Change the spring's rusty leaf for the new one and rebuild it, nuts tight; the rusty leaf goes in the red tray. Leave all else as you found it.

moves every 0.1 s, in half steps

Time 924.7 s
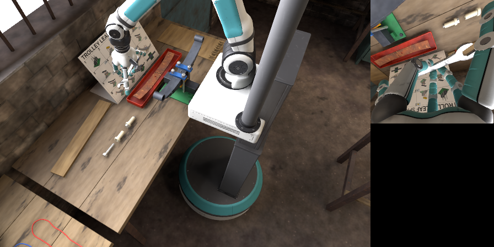C557 R431702446496600506402495521020t500491647i612463629m511520651r489520651l388463629e514576434

B501543501
B501534501
B501522500
hold
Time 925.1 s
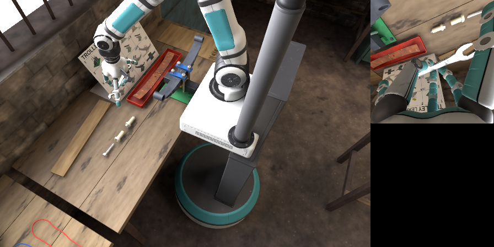C557 R425702435496600506402495521020t500491647i612463629m511520651r489520651l388463629e507575420

hold
hold
hold
hold
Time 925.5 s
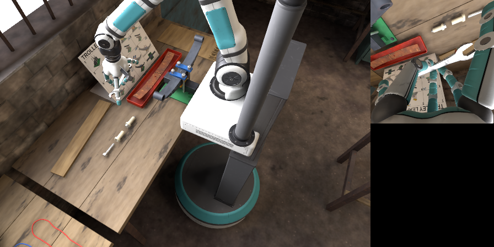C557 R426702436496600506402495521020t500491647i612463629m511520651r489520651l388463629e507576420

hold
hold
hold
R494506502500508500500
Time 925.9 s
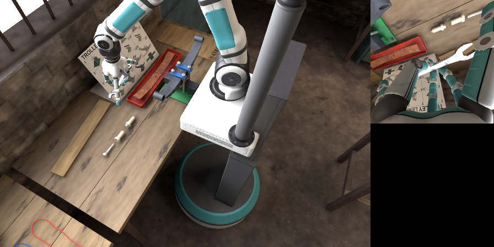C557 R425702435496600506403495522020t500491647i612463629m511520651r489520651l388463629e507576420

R484516503500518500500
R474526505503528501500
R468532507503536501500
R465534508503540501500
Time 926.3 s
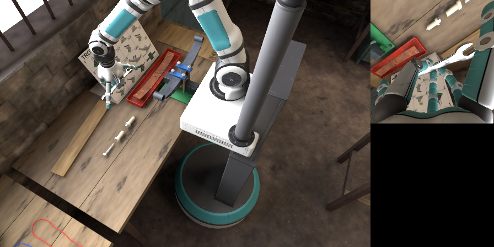C557 R419709436498600508410494544020t500491647i612463629m511520651r489520651l388463629e498579421

R465534508503540501500
R464536506503540501500
R464536506503540501500
R465536508503540501500
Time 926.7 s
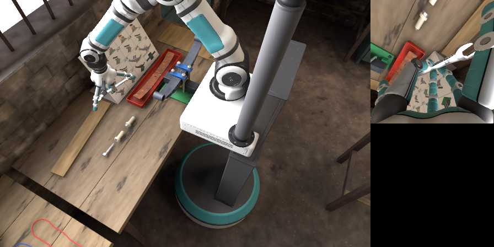C557 R410718438501599510428493569020t500491647i612463629m511520651r489520651l388463629e487586422

R465534508503540501500
R465534508503540501500
R462536507502540499500
R462536507502540499500
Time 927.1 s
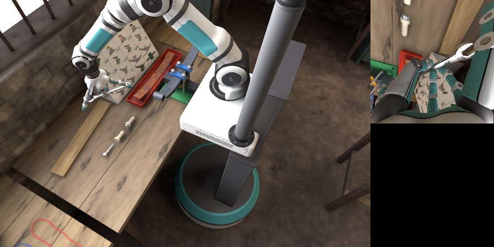C557 R401726439505599511453492588020t500491647i612463629m511520651r489520651l388463629e476595423

R465536508502540499500
R465534508503540501500
R465534508503540501500
R462536507502540499500
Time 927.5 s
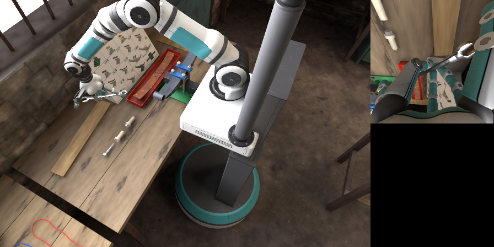C557 R393735441509599511482491598020t500491647i612463629m511520651r489520651l388463629e467606424

R463536508500540500500
R465536508500540500500
R465534508502540499500
R464534506502540499500
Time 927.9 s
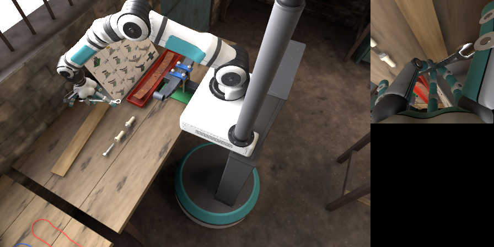C557 R384743442513599508513490599020t500491647i612463629m511520651r489520651l388463629e459619426

R467532507502538499500
R475526506500528500500
R482516504500520500500
R492506503
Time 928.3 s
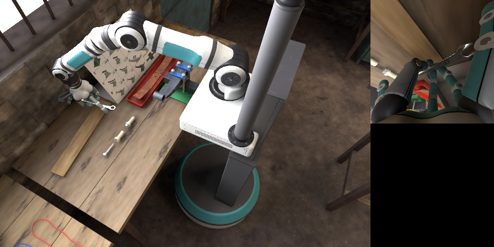C557 R379749443516599506533489594020t500491647i612463629m511520651r489520651l388463629e454631428

hold
hold
hold
hold
R501512497502502506500
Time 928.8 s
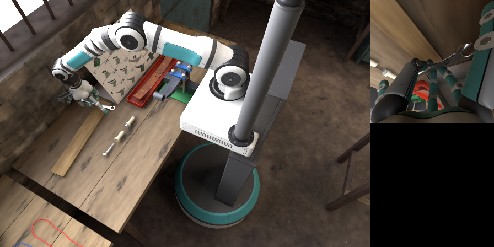C557 R379749443516599506533489594020t500491647i612463629m511520651r489520651l388463629e454631428

R501528497504502511500
R503532497504500511500
R503528497503500509500
R504520499
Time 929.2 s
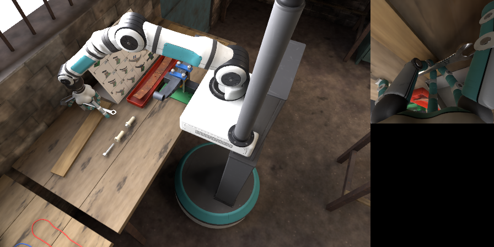C557 R378756443508599508534489593020t500491647i612463629m511520651r489520651l388463629e454632427

R503512501
R503504501
hold
Rt500502500
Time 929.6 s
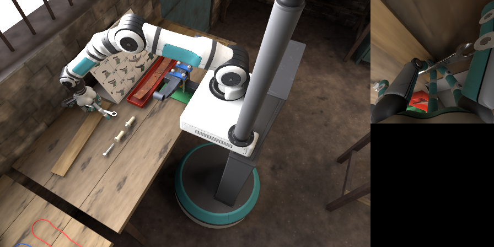C557 R378758443508599508534489593020t500491647i612463629m511520651r489520651l388463629e453633427

R503498501t500504500
Rt500505499
Rt500507497
Rt500497500m502502500r498502500
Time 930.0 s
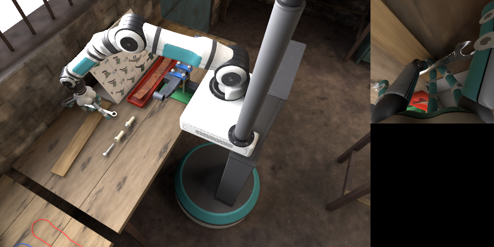C557 R378758443508599508534489593020t500489649i612463629m511519651r489519651l388463629e454633427

hold
Rt500497500m503502500r497502500
Rt500497500m503501500r497501500
Rt500496500m502502500r498502500
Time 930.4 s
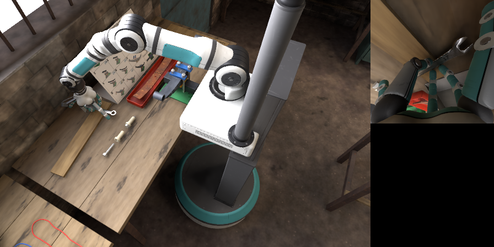C557 R378758443508599508534489593026t500488648i612463629m514521651r487521651l388463629e453633427

hold
Rt500496500
Rt500496500
Rt500496500
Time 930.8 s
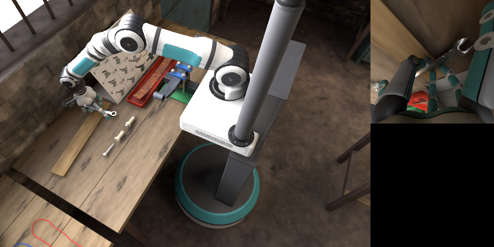C557 R378758443508599508534489593031t500484647i612463629m515523651r486522651l388463629e453633427

Rt500494501
Rt500493502m499500500
Rt500494503
Rt500498502
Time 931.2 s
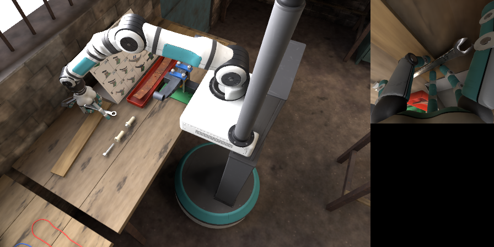C557 R378758443508599508534489593033t500480648i612463629m515523651r486523651l388463629e454633427

Rt500502501
R503490501t500504501
R504480501
R503470501t500502499m502502500r498502500
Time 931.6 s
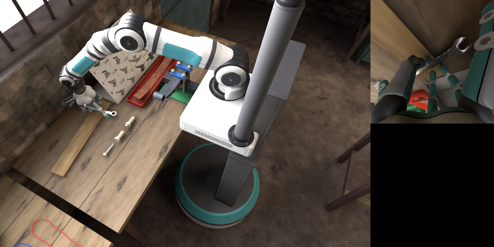C557 R378756443508599508534489593031t500483649i612463629m514523651r486523651l388463629e454631427

R503468501t500500499m503502500
R503470501t500499499r497502500
R503476501t500500499m503502500r497502500
R503486501
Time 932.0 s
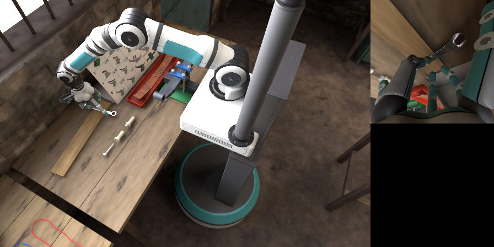C557 R378750443508599508534489593035t500483648i612463629m517525651r483525651l388463629e455627427

Rt500501499m502502500r498502500
Rm502502500r498502500
Rm502502500r498502500
Rt500496500m502502500r498502500
Ri494502505m502502500r498502500l506502505
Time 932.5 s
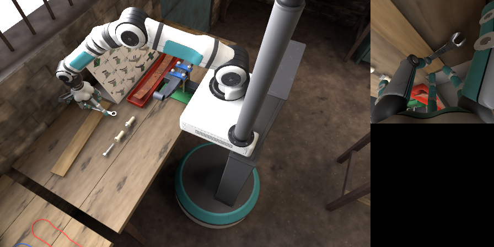C557 R378749443508599508534489593040t500483647i612463629m520527651r480527651l388463629e455627427

Rt500496500m502502500r498502500
Rt500496499i494502505m502502499r498502499l506502505
Rt500496499i494502504m502502499r499503499l506502504
Ri494502504m501503499r499503499l506502504
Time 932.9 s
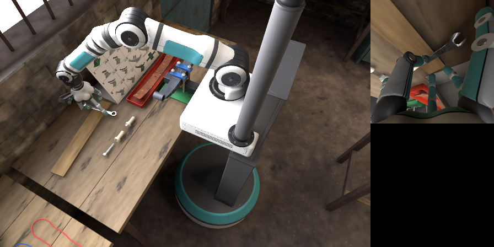C557 R378750443508599508534489593047t500478646i605466635m522529650r478529650l394465634e455627427

Rt500496499i494502504m501502499r499503499l506502504
Rt500495499i494502504r499501499l506502504
Rt500495500i494502504m500500499r500500499l506502504
Rt500493501i494502504m499499499r500499499l506502504
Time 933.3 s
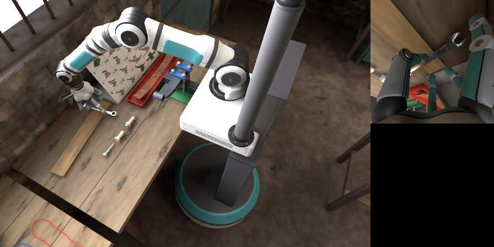C557 R378750443508599508534489593054t500473645i598468639m522531649r478531649l402468639e455627427

Rt500493502i494502504r501498499l506502504
Rt500494501i494502504m499498499r501498499l506502504
Ri494502503r501498499l506502503
R506498500t500499500i491503504m498498498r502498498l510503504
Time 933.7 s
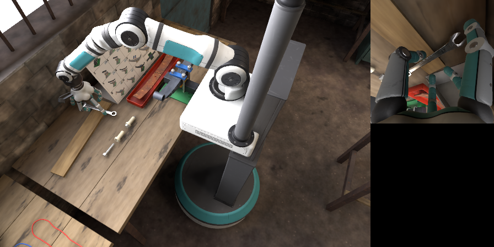C557 R378749443508599508534489593056t500466647i591470644m521529648r479530648l408470644e455627427

R521500495498494501500i489504503m499498499l511504503
R539502491496488501500i488504502r501499499l512504502
R564508484492480503500i489504501l511504501
R583512478490474501500i490504500l511504500
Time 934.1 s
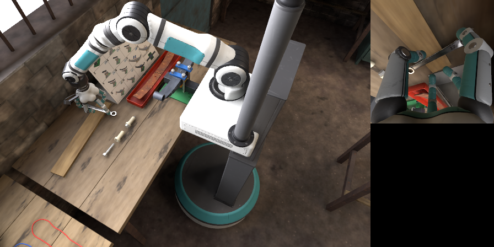C557 R386751440506600506526493596053t500466647i578475647m520528647r480528646l422475647e458620426

R591512475488472502500i490503500l510504500
R585510477488472502500i490503500l511503500
R568508483492478501500i490503500l511503500
R545506489496486499500i489503500l511503500
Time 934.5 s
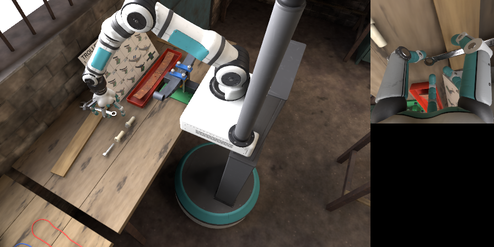C557 R403754435504600500506500600053t500466647i566479647m520528647r480528646l435479647e464611426

R524502496497494499500i490503500l511504500
Ri489504500l511504500
R503498501i489504500l511504500
Ri489504500l511504500
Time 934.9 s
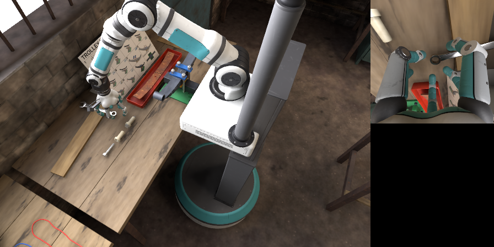C557 R406754434505600499503501600053t500465647i553483647m520528647r480528646l448483647e464610426

Ri489504500l511504500
Ri489504500l512504500
Ri489504500l512504500
Ri489503500l510503500
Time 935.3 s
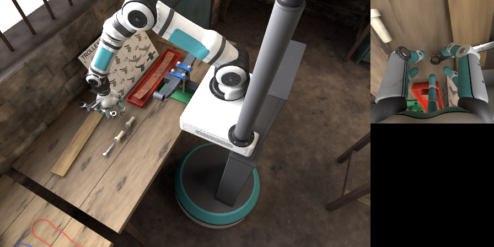C557 R406754434505600499503501600053t500465647i541487647m520528647r480528646l461488647e464610426

Rt500505498i495501498m496495498r504494498l504501498
Rt500501500i495501500m499500500r500499500l503501500
Rt500499500m500501500r499501500
hold
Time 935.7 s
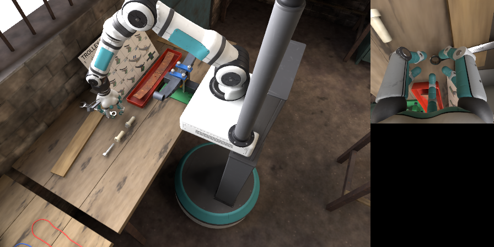C557 R406754434505600499503501600049t500467646i534489647m519526646r481526646l466489646e464610426

hold
R503512501
R503524501498498501500
R503526501
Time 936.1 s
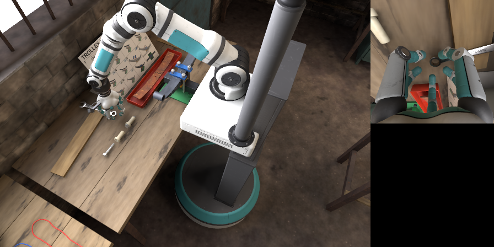C557 R406757434505600498503502600053t500465647i533489647m520528647r480528646l467489647e463612427

R503520501
R504510501500500500500
R504502501
hold
hold
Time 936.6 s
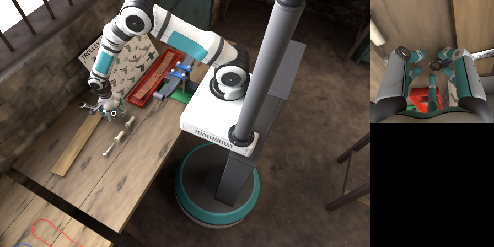C557 R406760434505600498503502600053t500465647i533489647m520528647r480528646l467489647e462614427

Rt500513501i493503499m496494500r504494501l507502501
hold
Rt500514500i494502500r504494501l507502501
Ri497501500r505494501l507502501
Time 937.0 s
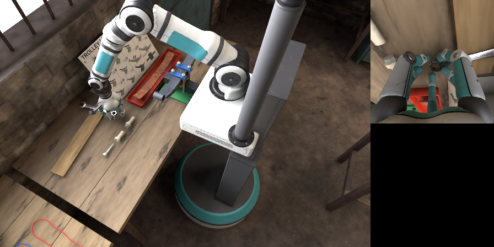C557 R406760435505600498503502600037t500478648i527491647m517523647r483523647l473491648e462614427

Ri497501500m498497500r505493500l508503500
Ri496501500m498496500r505493499l509503499
Ri495502500m497495499l508503498
Ri495503499m498495499
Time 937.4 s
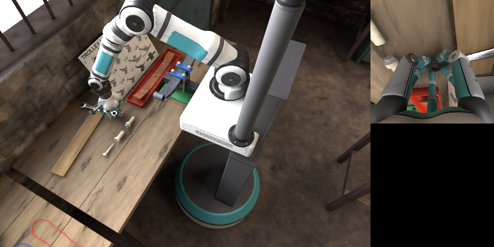C557 R406760435505600498503502600027t500481647i525491647m515522647r488516647l482494648e462614427

Rm498495497
Rt500501499i497504497m500495497
hold
hold
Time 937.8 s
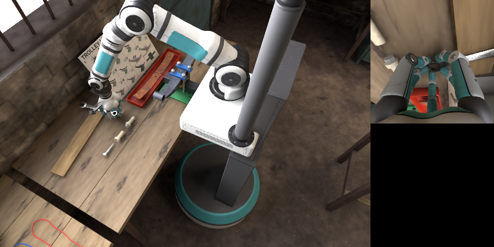C557 R406760434505600498503502600026t500481647i524491646m514521646r488515647l484495647e462614427

Ri500501500m501500501l502500500
Rt500503499i496502499m498496499r504495498l505501498
Rt500506497i491504496m495492496r506492495l509503495
Rt500506497i490504495m495491495r506492495l509503495
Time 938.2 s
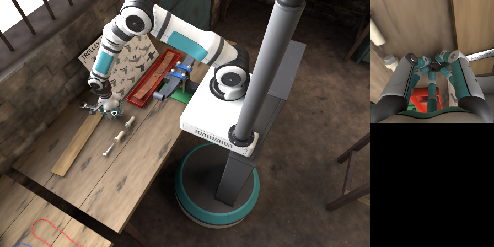C557 R406760434505600498503502600024t500482646i523491646m514521646r489514647l486495646e462614427

Rt500503498i494504497m497494497r504496497l505502497
Rr504498498
Rm498493497l504501498
Rt500503499
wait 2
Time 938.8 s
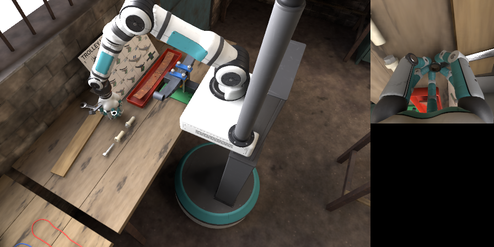C557 R406760435505600498503502600024t500483646i523491646m514521646r489513646l487496646e462614427

Rt500506497i490506495m495489494r507494495l508503495
Rt500510495i484508492m491484492r511489492l514504492
Rt500511494i483508491m491483491r511489491l515505491
Rm491483491
Rt500509495m491483490l513505492
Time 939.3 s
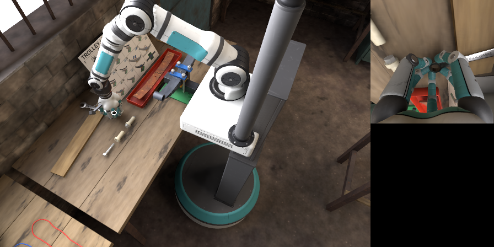C557 R406760435505600498503502600021t500485645i522492646m514521646r490512645l488496645e462614427

Rr511491493
Rm491482490
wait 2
R503490501
R503482501i483509490
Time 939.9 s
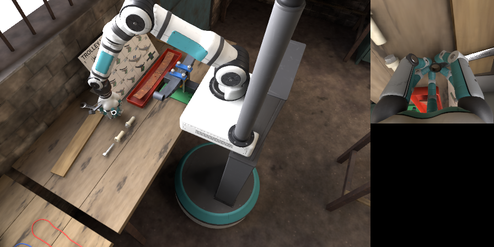C557 R406759435505600498503502600021t500485645i522491646m514521646r491512645l489496645e462614427

R503470501
R503460501r511492493l511504493
R502458499m490481489
R502466499t501509495i480510488m488479486r512490491l512504493
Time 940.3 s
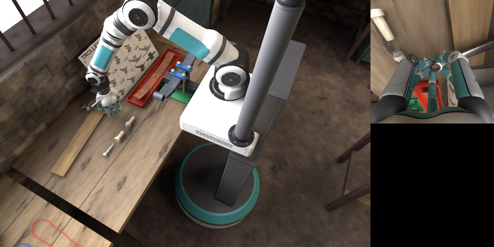C557 R406751434505600498503502600021t500486645i523491646m515521646r492512645l490496644e465609427

R501480502t501511494i478511486m486477484r513488489l514505491
Rt501512493i475512484m484475482r514486488l516506489
Rt501512493i475512483
Rt501511493i476512484m485476483l515506490
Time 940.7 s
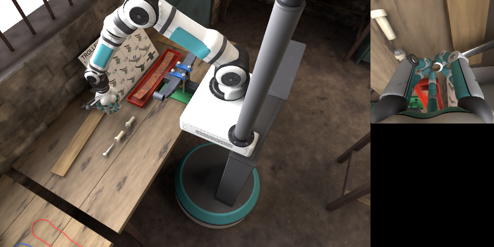C557 R406750435505600498503502600019t500486644i523492646m515521646r492511645l490497644e466608427

R502494499t501511493
R502478499501500502500
R503456501501498502500t501511494r514487489l514505491
R507432508501492502500
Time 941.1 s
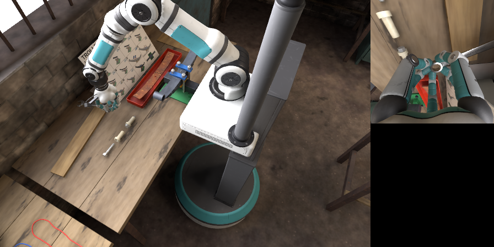C557 R406744435505600498501502600019t500487644i523492646m515521646r492511645l490497644e468605426

R510416516501482502500t501510494l513505492
R509418527501468504500t501510494m485476482r514488489
R512434536501456502500t501510494i476513483l512505492
R514452542501450502500t501510494
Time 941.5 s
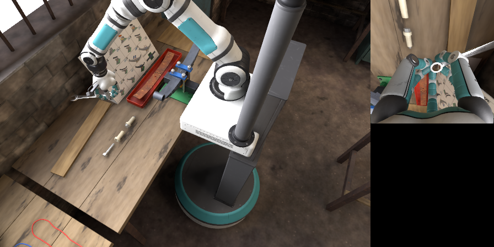C557 R408728441504600500474501597019t500486644i523492646m515521646r492511645l490496644e477595427

R514468542499448504500t501510494l512505493
R516478541499448504500t502510494
R514482542499448504500t502510494i475513483m484475482l511505493
R514486542499448503500t502510494
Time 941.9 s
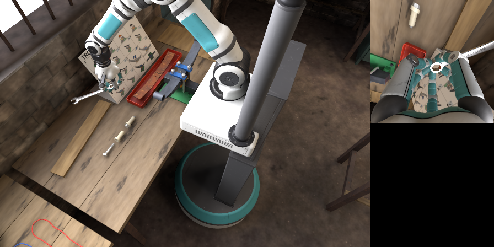C557 R411724450501600500438500579019t500486644i523492646m515521646r492511645l490496644e482591430

R515490544499448503500t502510494l511505493
R514494542499448503500t502510495r514489490
R516496541499450503500t502510495m484475481l510505494
R514496542499450503500t502510495
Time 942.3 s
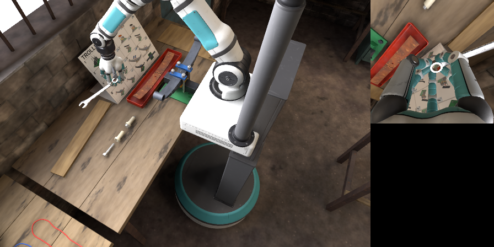C557 R414723459500600499413500549019t500486645i523492646m515521646r492512645l490497644e484590434

R514496542497448503500t502510494
R515496544497448503500t502510494i475513482
R515496544497448503500t502509494l510504494
R514496542496448501500t502509495l509504495
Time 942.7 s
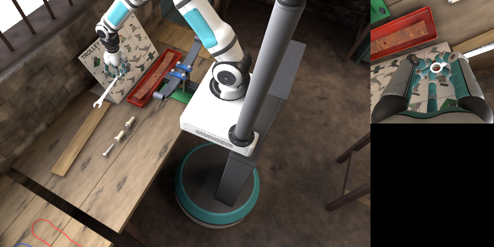C557 R416723468499600497401499511020t500486644i523492646m515521646r492512645l490497644e486591439

R516496541496448501500t502509495m484474480
R514496542496448501500t502509495
R514494542498448501500t502509495r514490490
R514496542497448499500t502509495i475514482l509504495
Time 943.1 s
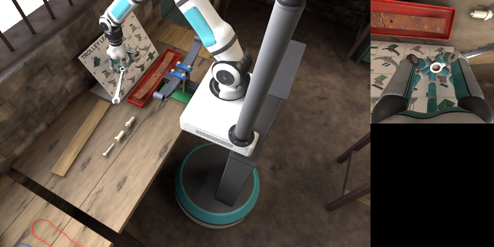C557 R419722477501600495404499472020t500486645i522492646m514521646r492511645l490496644e486592443

R514496542496448499500t502509495l508504495
R514496542496448499500t502509495
R514496542497448499500t502509495
R514496542497448499500t502509495l508504496
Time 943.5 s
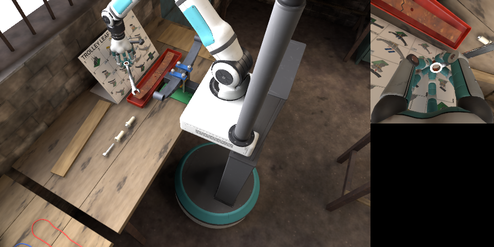C557 R422722487504600493423499437020t500486645i522492646m514521646r492511645l489496644e486594448

R516496541497448497500t502509495
R516498541497448497500t502509495r515491490l507504496
R515498539497450499500t502509495
R518500540497450499500t502509495i474514481
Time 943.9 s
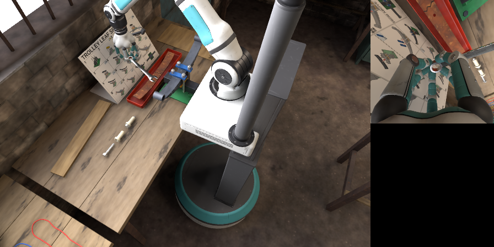C557 R425722496508599494453498412020t500486645i522492646m514521646r492511645l489496645e486597452

R520498540499448496500t502509495
R522500539499450496500t502509495r515491491
R524504534499456496500t502509495
R529508522499468496500t502509495
